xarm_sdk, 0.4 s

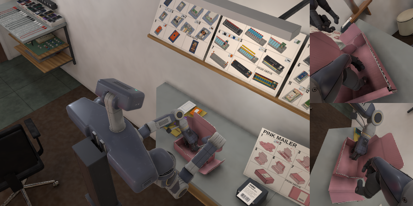R 502 -100 140, 10 -10 -99, 39 92 -5, 14, tips 17 26 107, 17 68 108, 6 43 73, -10 40 65, -22 39 57. L 518 56 17, 5 -1 -100, -6 100 -2, 24, tips 15 -30 123, 24 -68 125, 6 -70 125, -10 -40 63, -21 -39 57. Base. Camera -369 -809 1545, 44 59 -68, 78 -63 -5
right.set_servo_cartesian([502.0, -99.9, 140.4, -176.8, 7.4, 157.7])
right.set_gripper_position(122)
right.move_thumb(17.0, 26.4, 106.7)
right.move_index(17.2, 67.5, 107.6)
right.move_middle(6.3, 43.0, 72.8)
right.move_ring(-10.1, 40.5, 64.5)
right.move_little(-21.5, 39.3, 57.1)
left.set_servo_cartesian([517.6, 56.0, 16.8, -179.0, 2.9, -176.3])
left.set_gripper_position(215)
left.move_thumb(15.5, -29.8, 122.8)
left.move_index(23.9, -68.3, 124.5)
left.move_middle(6.4, -69.8, 125.0)
left.move_ring(-10.0, -40.5, 62.8)
left.move_little(-21.1, -39.5, 56.9)
base.move(0.0, 0.0, 0.0)

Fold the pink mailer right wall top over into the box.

right.set_servo_cartesian([503.3, -102.9, 149.5, -176.7, 7.2, 157.8])
right.set_gripper_position(161)
right.move_thumb(16.8, 23.3, 106.7)
right.move_index(16.8, 69.9, 107.5)
right.move_middle(6.3, 43.2, 73.9)
right.move_ring(-10.1, 40.4, 65.3)
right.move_little(-20.7, 38.9, 58.4)
left.set_servo_cartesian([514.9, 58.9, 1.1, -179.9, 2.6, -176.3])
left.set_gripper_position(275)
left.move_thumb(15.6, -23.9, 124.6)
left.move_index(23.9, -69.8, 125.1)
left.move_middle(6.4, -70.8, 125.0)
left.move_ring(-10.0, -40.4, 63.9)
left.move_little(-20.7, -39.8, 57.5)
base.move(0.0, -0.1, 0.0)
